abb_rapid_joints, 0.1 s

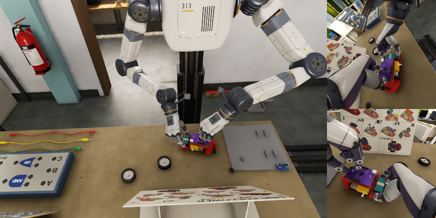R joints -15 24 -37 117 -14 -48 77, 376 -60 26, 15 50 -86, 96 -27 1, 34, tips 17 13 124, 15 80 125, 6 44 73, -10 40 65, -22 40 58. L joints 39 39 -75 111 51 -49 -5, 397 29 73, 0 -1 -100, -31 95 -1, 4, tips 15 -33 124, 16 -60 126, 7 -44 75, -10 -40 66, -21 -39 60. Torso joints 837. Base. Camera 932 -108 771, -72 -5 -70, -1 100 -7
T_ROB_R: MoveAbsJ [-14.8,24.1,-36.6,116.8,-13.7,-48.0,77.3], vmax, fine, tool0;
T_ROB_R: g_MoveTo 33.6;
T_ROB_R: Set_thumb [16.7,13.2,124.0];
T_ROB_R: Set_index [15.4,79.9,125.0];
T_ROB_R: Set_middle [6.1,43.7,73.2];
T_ROB_R: Set_ring [-9.6,40.0,65.1];
T_ROB_R: Set_little [-21.6,39.7,58.5];
T_ROB_L: MoveAbsJ [39.1,39.3,-74.8,111.5,50.9,-48.8,-5.2], vmax, fine, tool0;
T_ROB_L: g_MoveTo 3.6;
T_ROB_L: Set_thumb [15.2,-33.2,124.3];
T_ROB_L: Set_index [15.5,-60.1,125.6];
T_ROB_L: Set_middle [6.5,-43.7,74.6];
T_ROB_L: Set_ring [-10.0,-40.1,66.2];
T_ROB_L: Set_little [-21.1,-39.0,59.9];
Set_torso [837.2];
Set_base [0.0,0.0,0.0];

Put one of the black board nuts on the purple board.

T_ROB_R: MoveAbsJ [-14.9,23.9,-36.6,116.5,-14.1,-47.8,77.4], vmax, fine, tool0;
T_ROB_R: g_MoveTo 31.7;
T_ROB_R: Set_thumb [15.1,15.4,123.9];
T_ROB_R: Set_index [15.4,79.0,125.0];
T_ROB_R: Set_middle [6.1,43.7,72.5];
T_ROB_R: Set_ring [-9.6,40.0,65.3];
T_ROB_R: Set_little [-21.5,39.7,58.5];
T_ROB_L: MoveAbsJ [39.0,40.2,-72.4,113.2,48.1,-51.4,1.1], vmax, fine, tool0;
T_ROB_L: g_MoveTo 16.2;
T_ROB_L: Set_thumb [15.2,-24.2,124.3];
T_ROB_L: Set_index [15.5,-69.1,125.6];
T_ROB_L: Set_middle [6.4,-44.0,74.4];
T_ROB_L: Set_ring [-10.1,-40.1,66.5];
T_ROB_L: Set_little [-20.4,-39.0,59.7];
Set_base [0.0,0.1,0.0];
